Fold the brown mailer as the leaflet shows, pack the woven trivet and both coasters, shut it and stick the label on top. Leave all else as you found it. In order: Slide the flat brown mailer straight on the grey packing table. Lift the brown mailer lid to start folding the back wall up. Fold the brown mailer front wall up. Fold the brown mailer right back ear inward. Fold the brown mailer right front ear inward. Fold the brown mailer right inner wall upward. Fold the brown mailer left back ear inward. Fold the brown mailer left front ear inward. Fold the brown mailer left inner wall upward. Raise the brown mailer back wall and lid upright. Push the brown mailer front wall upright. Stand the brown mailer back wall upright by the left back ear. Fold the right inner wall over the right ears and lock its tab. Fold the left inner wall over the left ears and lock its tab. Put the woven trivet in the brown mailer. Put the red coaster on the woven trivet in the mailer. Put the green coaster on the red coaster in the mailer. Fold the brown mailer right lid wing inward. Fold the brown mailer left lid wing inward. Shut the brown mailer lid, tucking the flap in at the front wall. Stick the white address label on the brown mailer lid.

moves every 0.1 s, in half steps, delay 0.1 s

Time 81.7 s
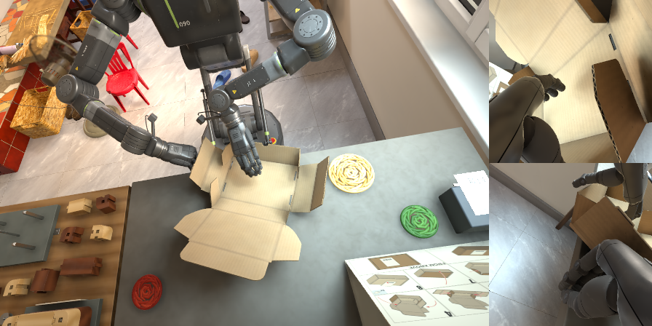C560 R419688358498600500600502499000t514544623i522553626m504552625r488551622l473553609e335630402 L472684357536593501495500600096t516524615i521382617m504382618r487381614l472385594e526609399

R501498502500500504500
R501494502501500497500
R499494503500500493500
R498494501499500494500
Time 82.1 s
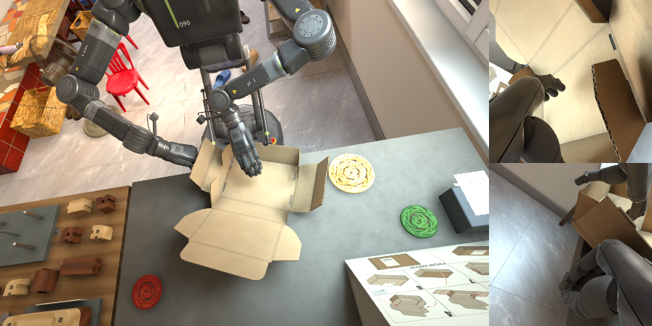C560 R418688358498600500600502499000t514544623i521553626m504552625r488551622l473553609e335630402 L472684357536593501495500600096t516524615i521382617m504382618r487381614l472385594e526609399

hold
R501498502499500498500
hold
hold
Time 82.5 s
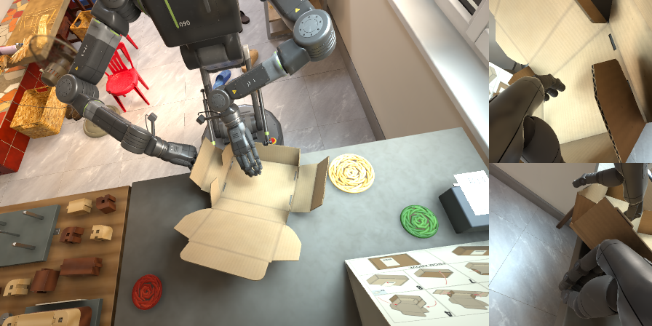C560 R418688358500600500600500499000t514544623i521553626m504552625r488551622l473553609e334630403 L472684357536593501495500600096t516524615i521382617m504382618r487381614l472385594e526609399

hold
R501500502500500504500
R503500501501500509500i500498499
R505502501502500515500e515486482
R504504502501500518500
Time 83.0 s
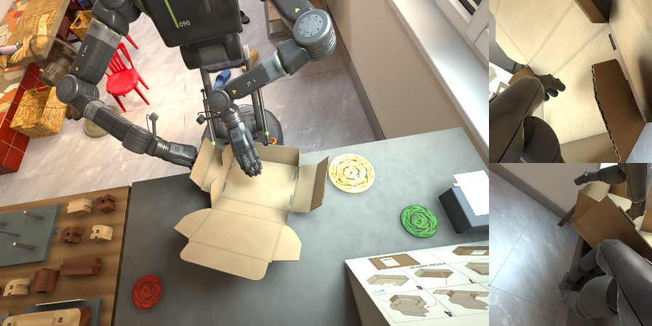C560 R418689358495600500600505499000t514544623i522553626m504552625r488551622l473553609e336629401 L472684357536593501495500600096t516524615i521382617m504382618r487381614l472385594e526609399

R504504502499500519500
R504504502499500519500
R504504502499500519500
R505504501499500519500
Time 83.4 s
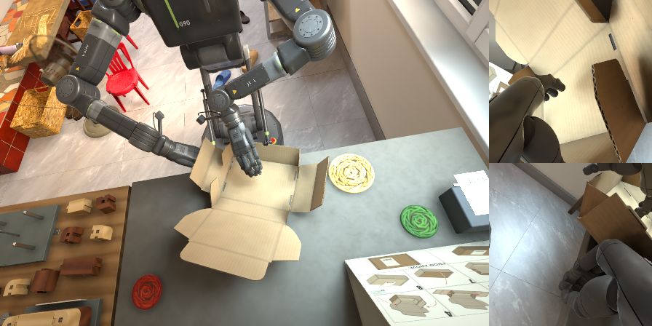C560 R418690358482598500598518499000t514544623i522553626m504552625r488551622l473553609e340627397 L472685357536593502495500600096t516524615i521382617m504382618r487381614l472385594e526609399

R503504501500500516500
R503500501500500512500
R501498502501500502500
R499496503499500491500
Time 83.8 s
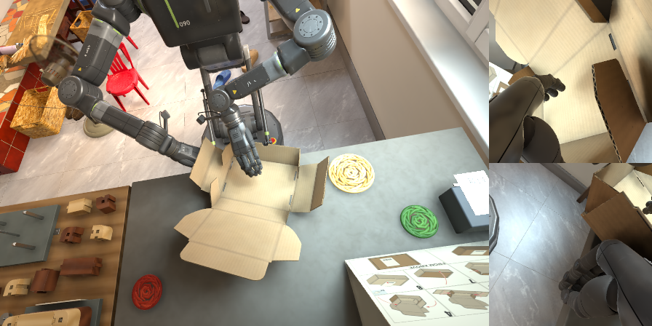C560 R419690358474597500597526499000t514544623i522553626m504552625r488551622l473553609e343626395 L472685357536593501495500600096t516524615i521382617m504382618r487381614l472385594e526609399

R497494502499500482500
R497492502499500478500
R497492502499500475500
R497492502499500475500
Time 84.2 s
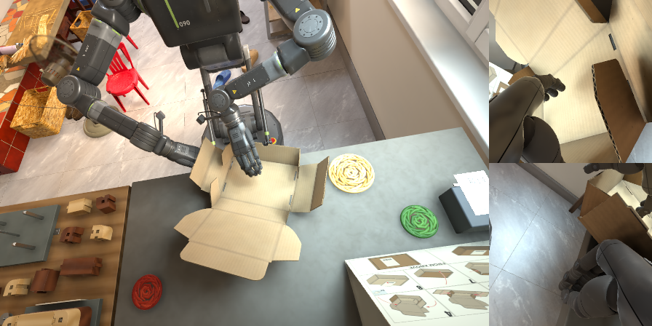C560 R419690358488599500599512499000t514544623i522553626m504552625r488551622l473553609e338628399 L472684357536593501495500600096t516524615i521382617m504382618r487381614l472385594e526609399

R497492502500500479500
R498494501500500484500
R498498501499500491500
R500498500
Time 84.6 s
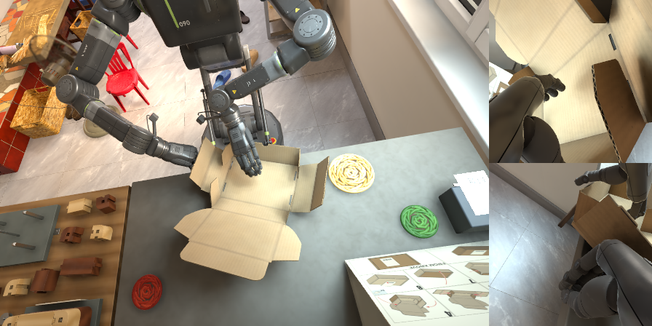C560 R418689358500600500600500499000t514544623i522553626m504552625r488551622l473553609e335630403 L472684357536593501495500600096t516524615i521382617m504382618r487381614l472385594e526609399

hold
hold
R501500502500500504500
R501500502501500509500
R504502502499500514500
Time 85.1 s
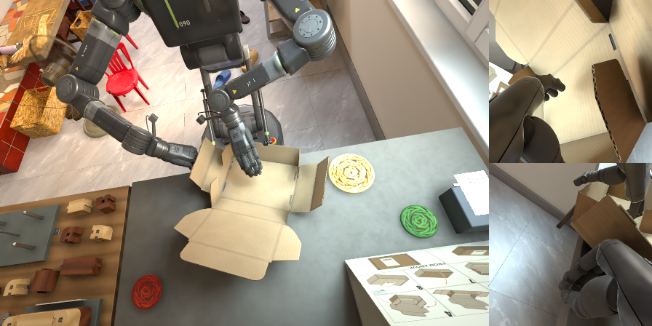C560 R418689358498600500600502499000t514544623i522553626m504552625r488551622l473553609e335630402 L472684357536593501495500600096t516524615i521382617m504382618r487381614l472385594e526609399

R505504501500500516500
R506504503499500519500
R504504502499500519500
R504504502499500519500e522486478
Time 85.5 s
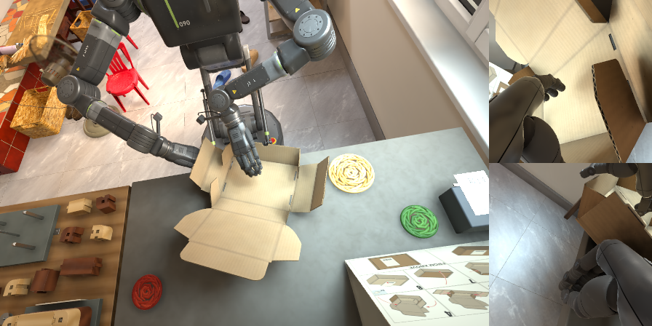C560 R419690358487599500599513498000t514544623i522553626m504552625r488551622l473553609e339629399 L472685357536593501495500600096t516524615i521382617m504382618r487381614l472385594e526609399

R503504501501500518500
R503502501501500518500
R504502502501500513500
R501498502499500503500
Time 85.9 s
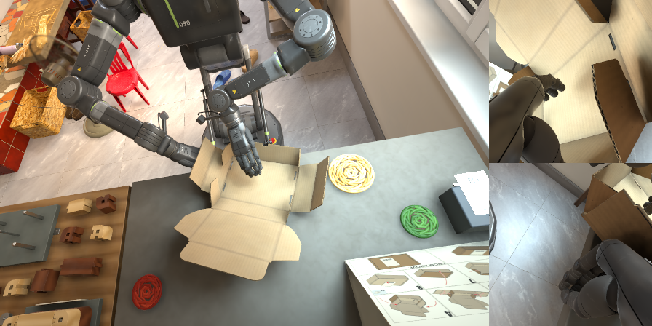C560 R419691358474597501597526499000t514544623i522553626m504552625r488551622l473553609e343626395 L472685357536593501495500600096t516524615i521382617m504382618r487381614l472385594e526609399

R499496503499500491500
R497494502499500482500
R497492502500500477500
R496492500499500475500
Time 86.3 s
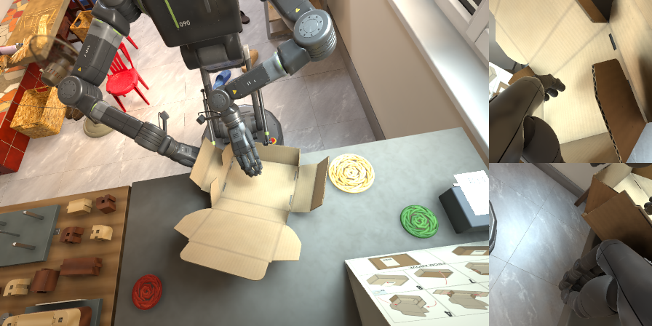C560 R418691358481598500598519498000t514544623i522553626m504552625r488551622l473553609e340628398 L472684357536593501495500600096t516524615i521382617m504382618r487381614l472385594e526609399

R497492502499500475500
R497494502499500478500
R497494502499500482500
hold
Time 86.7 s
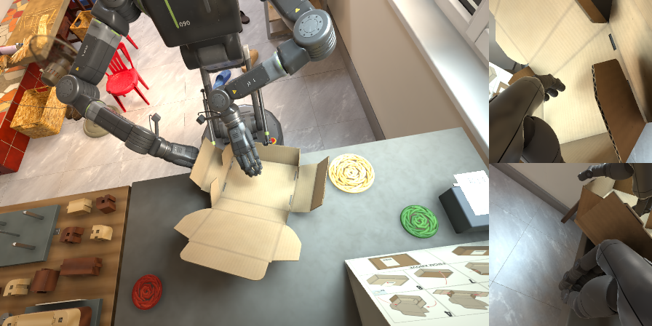C560 R418690358496600500600504499000t514544623i522553626m504552625r488551622l473553609e336630402 L472684357536593501495500600096t516524615i521382617m504382618r487381614l472385594e526609399

hold
hold
R501496502506500499500
R501494502512500500500
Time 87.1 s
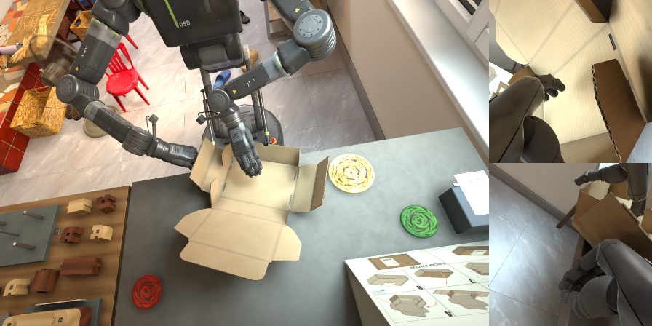C560 R418690358500600501600500499000t514544623i522553626m504552625r488551622l473553609e335630403 L472684357536593501495500600096t516524615i521382617m504382618r487381614l472385594e526609399

R500492500521500500500
R502490499528500500500
R502488499534500499500
R502486499537500500500
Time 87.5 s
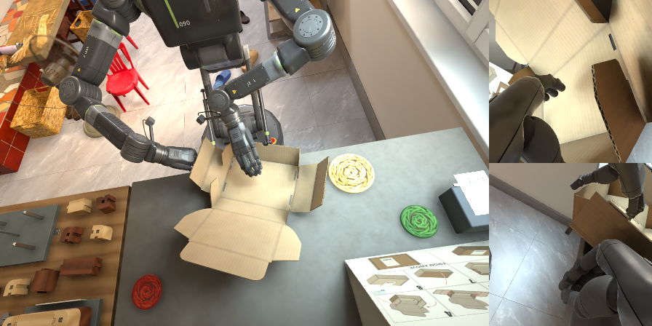C560 R418688358500598519600500499000t514544623i522553626m504552625r488551622l473553609e339631400 L472684357536593501495500600096t516524615i521382617m504382618r487381614l472385594e526609399

R502486499537500500500
R503488501537500500500
R501490502535500501500
R501490502535500501500e543496478
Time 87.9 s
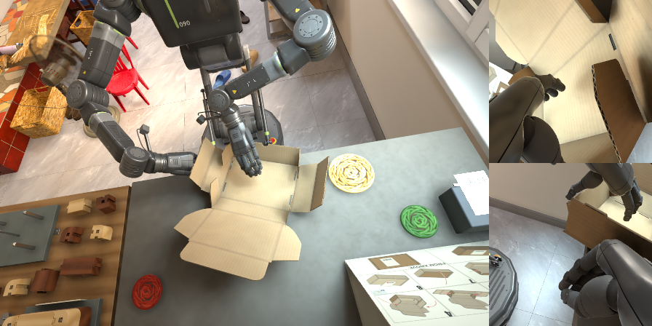C560 R418686359501590543600500498000t514544623i522553626m504552625r488551622l473553609e347631395 L472685357536593501495500600096t516524615i521382617m504382618r487381614l472385594e526609399

R500490500528500500500
R500494500521500500500
R499502503512500500500
R501510502
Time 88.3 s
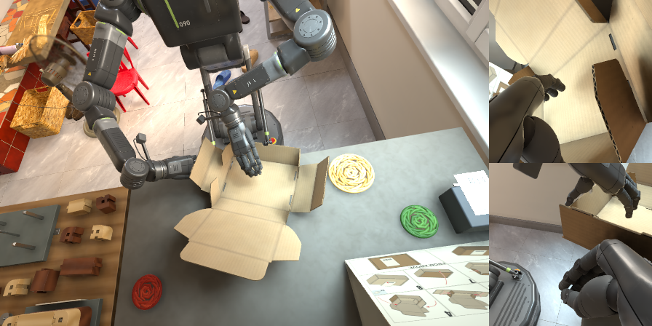C560 R418685359501582557600500498000t514544623i522553626m504552625r488551622l473553609e353631393 L472685357536593501495500600096t516524615i521382617m504382618r487381614l472385594e526609399

R500514504
R499514503
R499508503
hold
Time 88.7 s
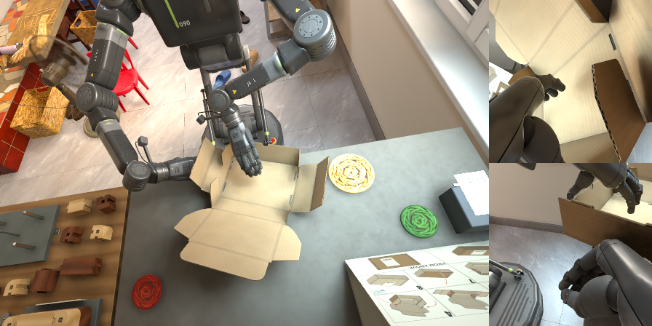C560 R418688359501582557600500498000t514544623i522553626m504552625r488551622l473553609e354632393 L472684357536593501495500600096t516524615i521382617m504382618r487381614l472385594e526609399

R501498502496500500500t500499500i500501500m500502500r500503500l499503500
R501494502491500501500t500492501i500506501m500507501r500508500l499508500
R501492502487500501500t500487501i501510501m500510501r500511500l499510500
R501490502482500501500i500509500l500508500
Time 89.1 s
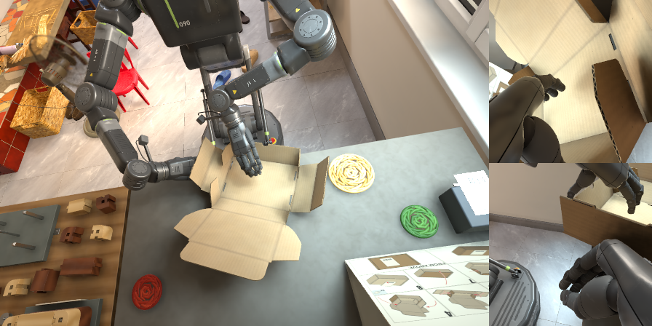C560 R418687359500585553600500499005t514538624i522558626m504558625r488558622l472559609e352632393 L472684357536593501495500600096t516524615i521382617m504382618r487381614l472385594e526609399

R502490503481500499500l501505500
R499490503481500499500i499502499
R499492503484500500500t501499500i499500500
R501492502487500501500t501500500
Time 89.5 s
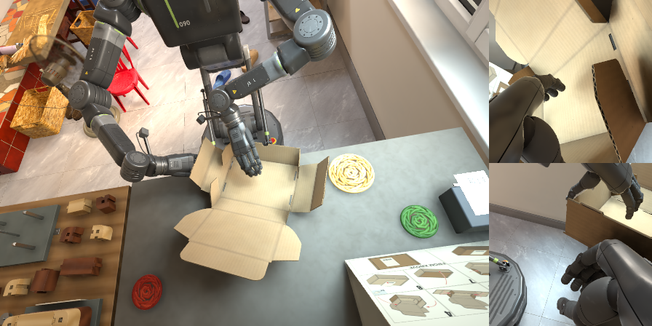C560 R418686359500591542600500499016t514531624i521563626m504562626r488562622l473564609e347631395 L472684357536593501495500600096t516524615i521382617m504382618r487381614l472385594e526609399

Ri500499500
hold
hold
Rt500504500i500494499m500494499r500494500l500495500
hold
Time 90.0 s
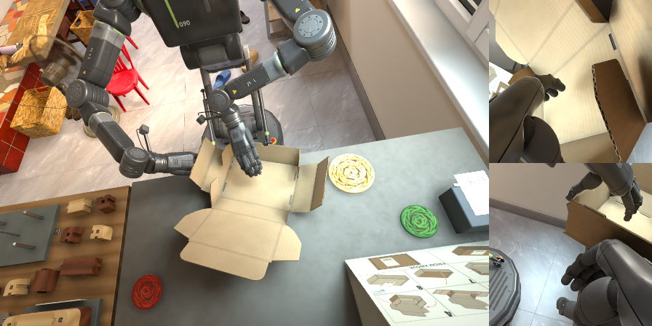C560 R419686359500592539600500499014t515532624i521561625m504561626r488562622l473564609e346631396 L472685357536593502495500600096t516524615i521382617m504382618r487381614l472385594e526609399

Rt500504500i500495500m500494500r500494500l500494500
Rt500504500i500496500m500495500r500494499l500494500
Rt500504500i500496500m500495500r500494499l500494500
Rt500504500i500495500m500495500l500495500
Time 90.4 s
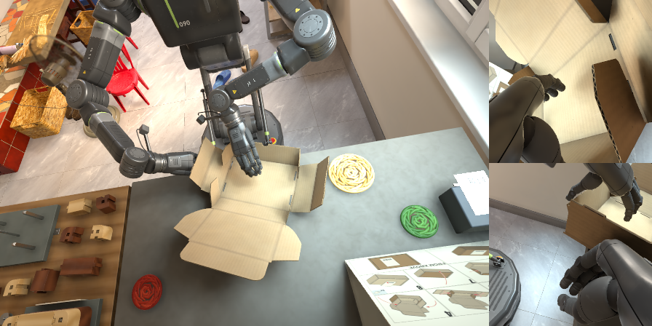C560 R419686359500592539600500499002t515537624i521555625m504554625r488553621l472556610e346631396 L472684357536593501495500600096t516524615i521382617m504382618r487381614l472385594e526609399

Rt500504500i500496500r500498500
Rt500504500i500497500
Rt500504500
Rt500504499i499497499m500499499
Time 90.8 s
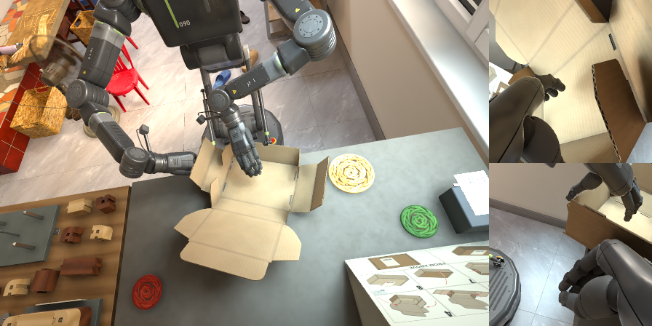C560 R419686359500592539600500499000t515540625i521552626m504551626r488551621l472553610e346631396 L472684357536593501495500600096t516524615i521382617m504382618r487381614l472385594e526609399

Rt501507498i499495499m501498499
Rt501507497
Rt500503499i500496499m500499500
hold
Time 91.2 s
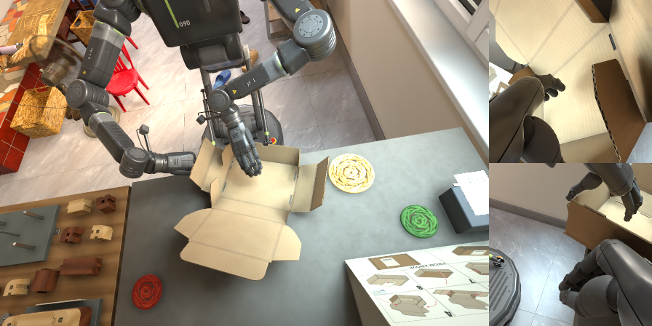C560 R419686359500592539600500499000t515541624i521551626m504550625r488551621l472553610e346631396 L472684357536593501495500600096t516524615i521382617m504382618r487381614l472385594e526609399

hold
Ri500498499
Rt501504499
hold
Rt501504499i499500500
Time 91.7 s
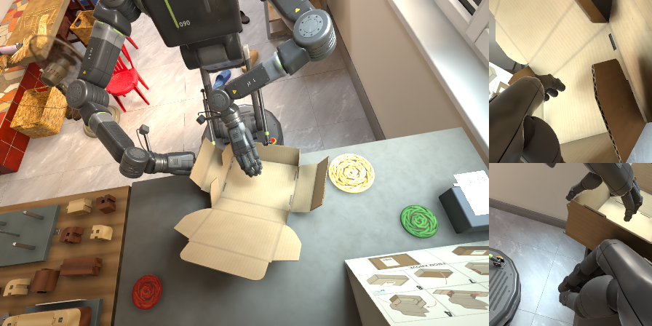C560 R419686359500592539600500499000t514540625i521549625m504549625r488551621l472553610e346631396 L472684357536593501495500600096t516524615i521382617m504382618r487381614l472385594e526609399

Rt501504499m500501500
Ri500501500
hold
Rm500499500
Rm500499500
hold
hold
Rt500503499
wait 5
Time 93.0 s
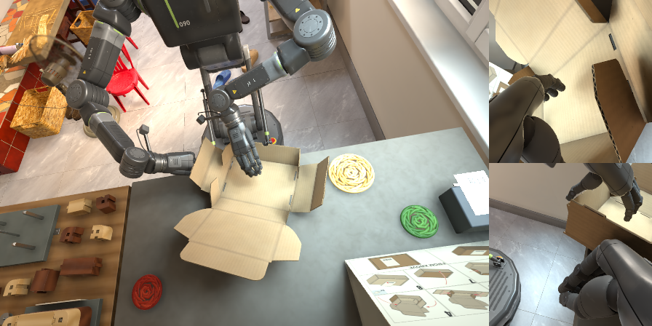C560 R419686359500592539600500499000t514539625i522549625m504549625r488551621l472553610e346631396 L472684357536593501495500600096t516524615i521382617m504382618r487381614l472385594e526609399

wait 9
Ri501502500
hold
hold
hold
hold
Ri500502500
R499494503t501502499i500503501m500501500r500501500l500501500 L501494502
R495480503t500492501i501513503m500512502r499511502l498510502 L501480502
R491460505t500475501i501529503m500524502r499523502l498526502 L501460502
R488434507498504501500t500465500i501538501m500533501r500532501l499533500e471466503 L500432500500502500500
R485420511497508502500i499531499m500524499r501524499l502524498 L497416499501506502500
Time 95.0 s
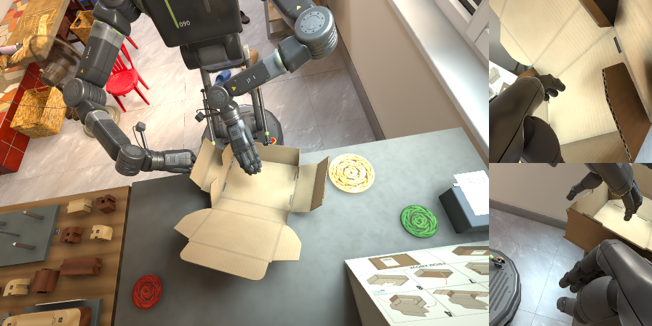C560 R417679360501592539600500498036t514519626i522572629m504571627r487572624l470576612e343628396 L472678357536593501496500600096t516524615i521382617m504382618r487381614l472385594e527605399

R494428513492518502500t501484498i499518497m500517498l502514497 L492422493502516508500
R504452516489528504500i499507497m500509499r500509498l502507498 L487444489505524513500
R512470516487534505500t501499499r500506499 L486464483506530515500e530476515
R515478514487536505500 L483478482506532515500e527484515
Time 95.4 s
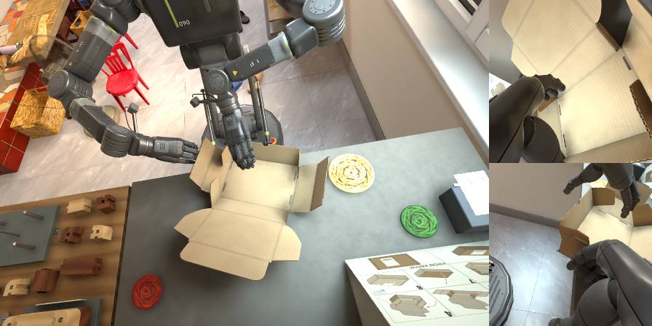C560 R417668362504595532598502481069t515504624i521589626m504588626r487589622l473590609e334622400 L469666355529596499510497599096t516524615i521382617m504382618r487381614l472385594e532598401

R516482516487534505500 L483486482507534517500e524492514
R516480516487534505500 L483488482507534517500
R516480516487534505500 L483486482507532517500
R517480518487536505500t500500501 L483484482505532518500
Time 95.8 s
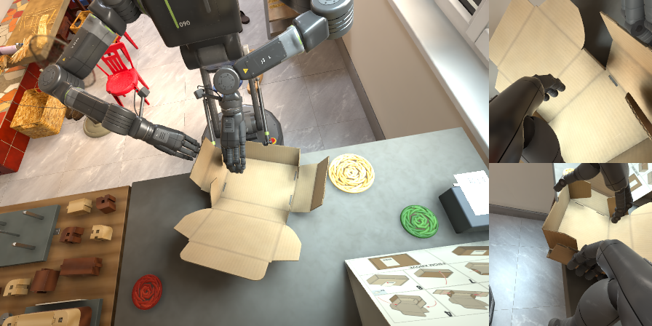C560 R420665364507597521591503458069t515505624i521590625m504589626r488590621l473590609e328619403 L465663351518598499534495594096t516524615i521382617m504382618r487381614l472385594e537597404

R517480518487534505500 L484486484505532518500
R516480516487534505500e494484501 L484488484504532516500
R516480516486534503500 L483488482506532515500
R516480516486536503500 L484488484505530513500
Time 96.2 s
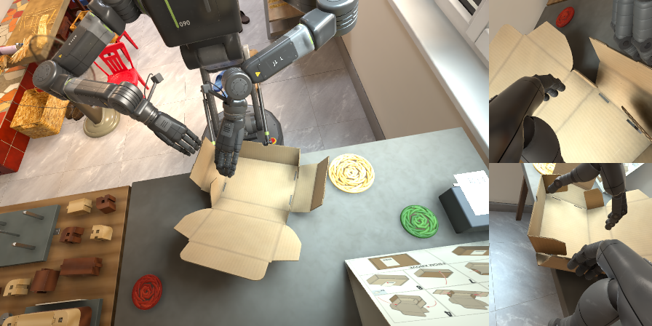C560 R423661367507599510578501437070t515504625i521590625m504589626r488590621l473590609e327616404 L461661347507600500554496584096t516524615i521382617m504382618r487381614l472385594e539597405

R517482518487536505500 L489492488504522511500
R518480515487534505500 L492492493502516508500
R517482513489532504500
R515482514489530504500
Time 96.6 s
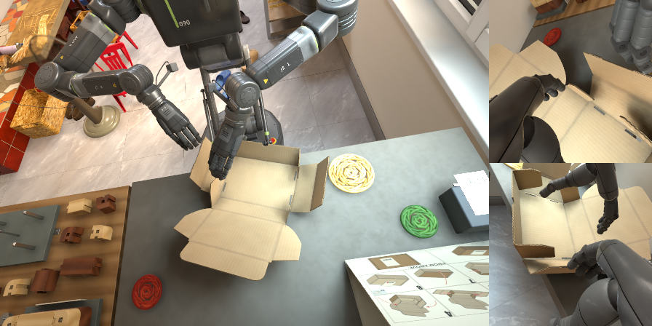C560 R426658369506600500561496421069t515504625i521590625m504589626r488590621l473590609e330617401 L459660345502600502564497576096t516524615i521382617m504382618r487381614l472385594e539598405

R511486512490524503500 L501498502
R508490509493518504500
hold
hold
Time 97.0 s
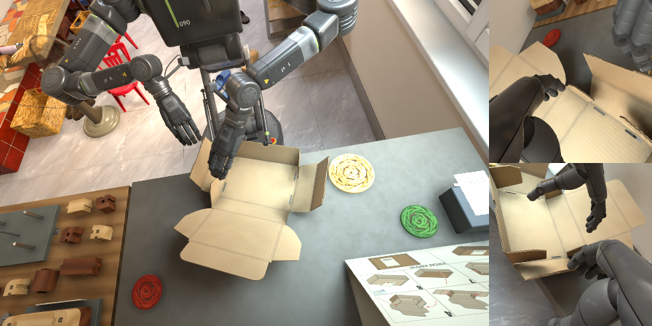C560 R428656370503600494550493414069t515504625i521590625m504589626r488590621l473590609e335619398 L459660345502600502564497577096t516524615i521382617m504382618r487381614l472385594e539598405

hold
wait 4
B500501499
B501506496
B502517489
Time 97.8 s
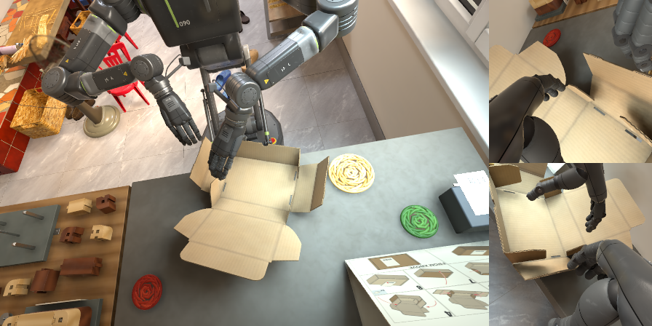C560 R428656370503600494550494414069t515504625i521590625m504589626r488590621l473590609e335618398 L459660345502600502564497576096t516524615i521382617m504382618r487381614l472385594e539598405

B503529481
B504540473
R508496502 B505549467
B507558461
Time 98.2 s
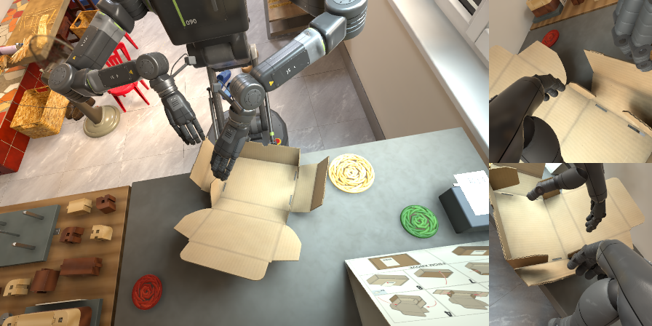C560 R434656371503600494545494411069t515504625i521590625m504589626r488590621l473590609e346619404 L464660344502600502569497573096t516524615i521382617m504382618r487381614l472385594e550598398

B508563458
B508565456
B508567454
B508567454
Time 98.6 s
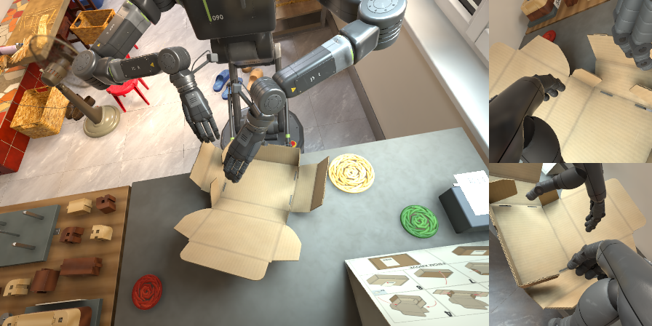C560 R448656370502600494534494406069t515504625i521590625m504589626r488590621l473590609e364618416 L474660340502600502577497564096t516524615i521382617m504382618r487381614l472385594e566598383

L501498502 B508564457
B507559460
B506552465
L495498503500500500500 B505544470
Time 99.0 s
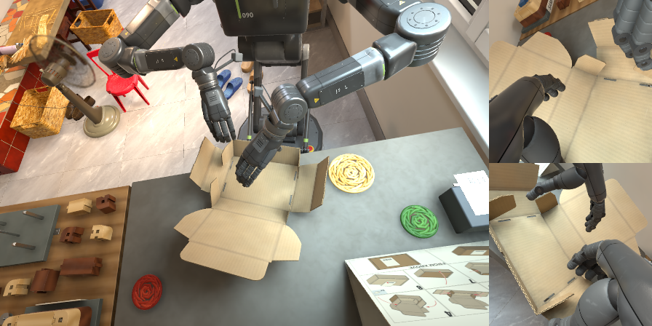C560 R461656368501600494523494403069t515504625i521590625m504589626r488590621l473590609e382618423 L484660335502600501584498554096t516524615i521382617m504382618r487381614l472385594e579598367

R498498504499500498500 B504534477
B503523484
B501510493
hold
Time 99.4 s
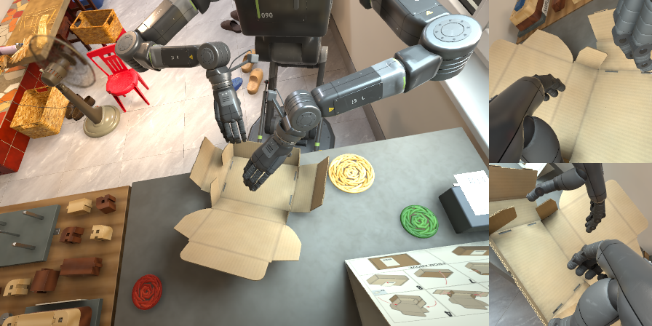C560 R468656367501600494517493402069t515504625i521590625m504589626r488590621l473590609e390619426 L488660332502600502587498549096t516524615i521382617m504382618r487381614l472385594e583598360

hold
R498498504
hold
hold
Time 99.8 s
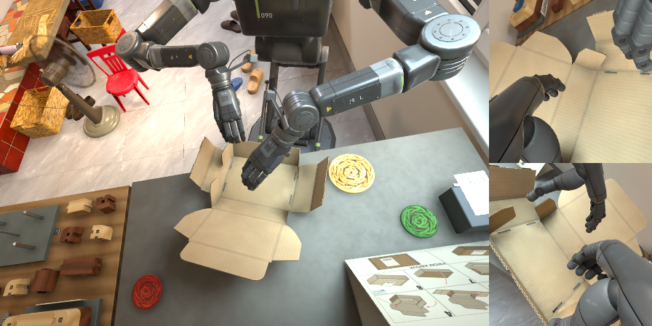C560 R467656367501600493517493402069t515504625i521590625m504589626r488590621l473590609e390619426 L487660333502600501587497549096t516524615i521382617m504382618r487381614l472385594e583598360

hold
hold
hold
R499512503 L499512503
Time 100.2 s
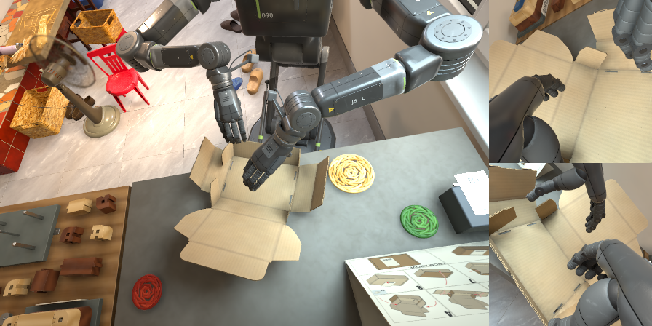C560 R467656367501600493517493402069t515504625i521590625m504589626r488590621l473590609e390619426 L488660332502600501587498549096t516524615i521382617m504382618r487381614l472385594e584598360

R499530503497500499500 L501532502
R499558503 L501560502498500501500
R498574501496502500500 L498576501
R496584498 L498590504499500503500
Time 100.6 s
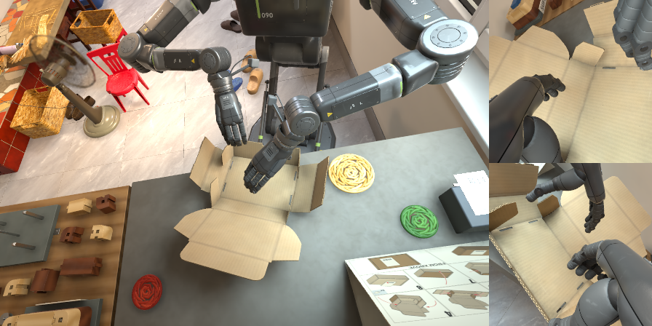C560 R467664367501600492517492402069t515504625i521590625m504589626r488590621l473590609e390624429 L487668332502600501587498549096t516524615i521382617m504382618r487381614l472385594e583604361

R497582495497500499500 L498592501499500503500e489552504
R496566493 L499582503e489542504
R499544494 L499564503497500502500e488530502
R500522496 L499546503e490528503
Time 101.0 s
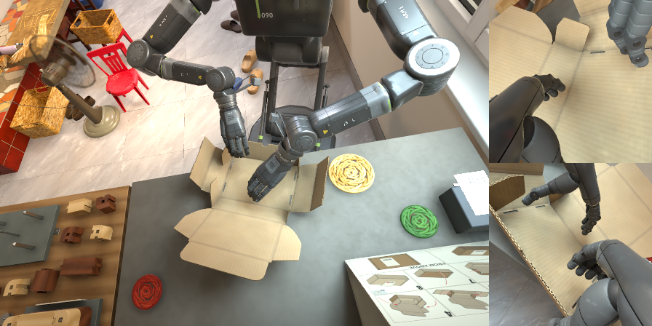C560 R466679366502600491516491402069t515505625i521590625m504589626r488590621l473590609e391631432 L487686332501600501587499549096t516524615i521382617m504382618r487381614l472385594e580613361

L501534502e495522503
L503528501
R500496500 L503524501
R498496492505500501500 L501514502
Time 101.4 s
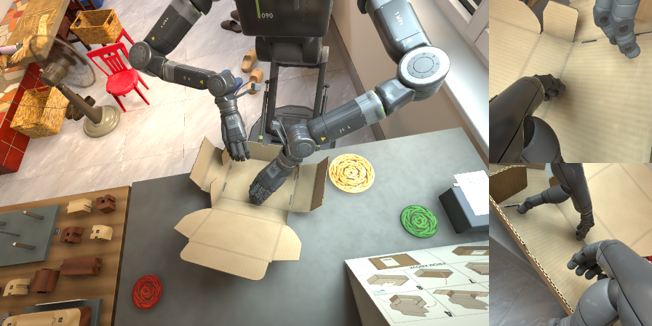C560 R466681365502600491516491402069t515504625i521590625m504589626r488590621l473590609e392632432 L487693332500600499587501549096t516524615i521382617m504382618r487381614l472385594e580617362

R494498481511500503500
R492508466518500503500e512482465 Lt501500500
R491524459520500502500e519486464 Lm501500501
R494538469513500502500e517500477 Lt502501501
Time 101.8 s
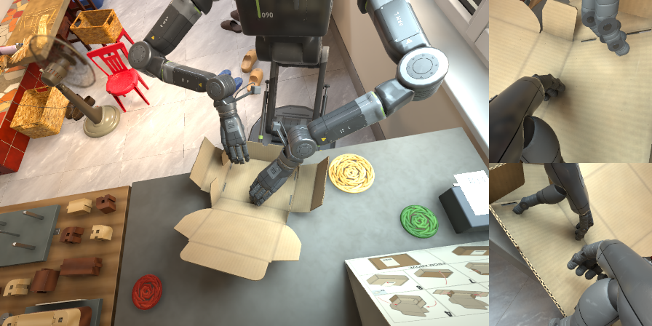C560 R465682361500600500517500401070t515504625i521590625m504589626r488590621l473590609e394629426 L487693332499600498587502549096t516524615i521382617m504382617r487381614l472385594e580617362

R495546482
R499544498 Lt500500501m500499501
R500530504500500500500 L502506503t499500500
R501518506t499501499 L502494503t499499500
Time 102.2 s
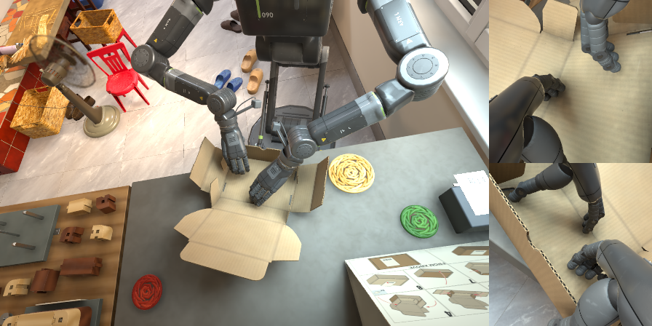C560 R464690358499600503516503401070t515504625i521590625m503589625r488590621l473590609e396632425 L487693332499600498587502549096t516525616i521382617m504382618r488381614l472385594e580617362

Rt500503500i500498500m501499500r500495500l500497500 L501476502
Rt500507500i500496500m501498500r500494500l500495500 L500450500
Rt500504500i500497500l500496500 L500428500
Rt500503500i500496500m501497500r500495500l499498499 L502408499501498497500
